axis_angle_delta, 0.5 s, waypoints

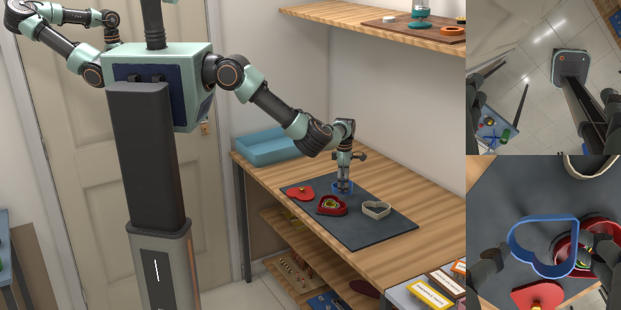R 380 -549 907, 0 -1 -100, -100 -6 0, 73, tips 0 -46 145, 12 44 146, -12 44 146. L 314 326 1324, 0 0 -100, 0 -100 0, 126, tips 0 75 145, 12 -74 147, -12 -74 147. Base. Camera -1311 -732 1852, 85 32 -43, 31 -95 -8

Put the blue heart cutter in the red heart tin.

right position: -4.6 2.0 -0.1; rotation: 0.01 0.00 -1.00 56.5; gripper: 5.8; thumb: 0.0 0.9 -0.1; index: 0.0 -0.8 -0.1; middle: 0.0 -0.6 0.0
left position: 0.0 0.0 0.0
base: 0.0 0.0 0.0
